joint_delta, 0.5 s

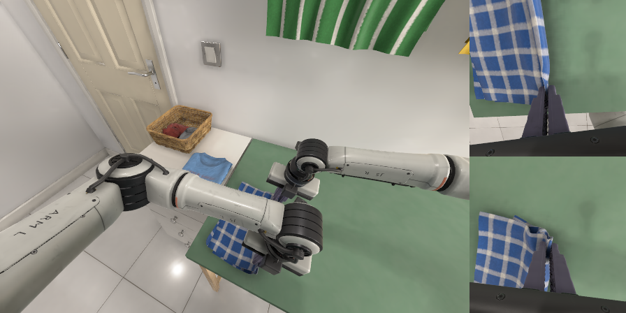R joints 76 42 -95 107 -111 71 92, 463 -145 824, 17 9 -98, -38 -91 -15, 8. L joints 71 -6 -98 101 -111 98 85, 280 -64 825, 7 14 -99, -40 -90 -16, 4. Torso joints 372. Base. Head 0 45. Camera 152 0 1344, 71 0 -71, 0 -100 0

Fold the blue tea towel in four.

R472553499511499450459497 L483443475438490501505496 B500500500
